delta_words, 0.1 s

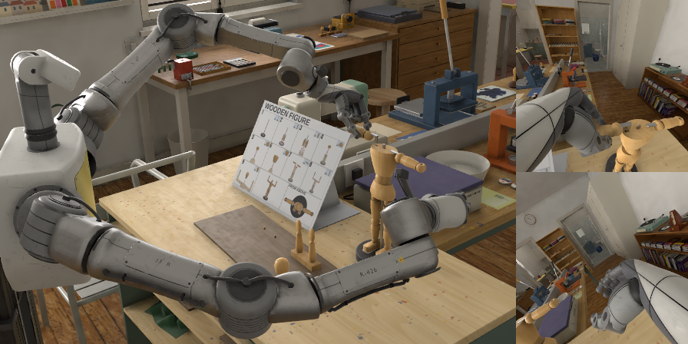R 351 659 1288, 0 39 92, 100 0 0, 39, tips 14 23 134, 26 78 136, 7 78 135, -11 43 71. L 234 607 1604, 35 82 -45, -80 1 -60, 9, tips 16 -32 134, 17 -66 136, 7 -49 68, -11 -47 60. Base. Camera 939, -2 40 91, 100 5 0

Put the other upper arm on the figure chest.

R right 0t500500500i500501499r500500500 L down 2 tipaway 0 close 9t501486496i502514496m500501500r500501500 B500500500
